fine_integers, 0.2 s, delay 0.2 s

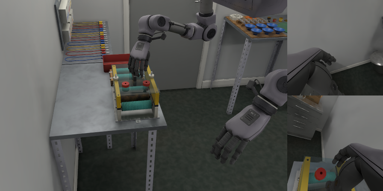R 334 -202 219, -1 5 -100, 77 64 2, 47, tips 15 17 124, 23 79 125, 5 80 125, -14 81 121, -35 78 109. L 355 387 285, 0 0 -100, -100 0 0, 96, tips 15 12 123, 26 -105 124, 5 -106 125, -16 -106 122, -40 -102 103. Base. Camera 840 729 836, -39 -71 -58, -88 47 2
33368,-20159,21928,-13220,-28143,-640,4716,1543,1733,12421,2342,7923,12520,500,7975,12534,-1381,8082,12148,-3457,7806,10925,35528,38720,28535,22200,-22218,6,9600,1503,1196,12309,2592,-10541,12444,500,-10618,12530,-1611,-10632,12168,-3972,-10202,10319,0,0,0

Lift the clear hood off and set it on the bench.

33728,-21370,22735,-15985,-26475,-1037,3918,1542,1940,12422,2310,7391,12527,500,7510,12469,-1367,7428,12149,-3382,7524,10916,35529,38719,28539,22205,-22218,3,9600,1503,1195,12310,2592,-10541,12444,500,-10617,12530,-1611,-10632,12168,-3972,-10201,10319,11,-18,-1
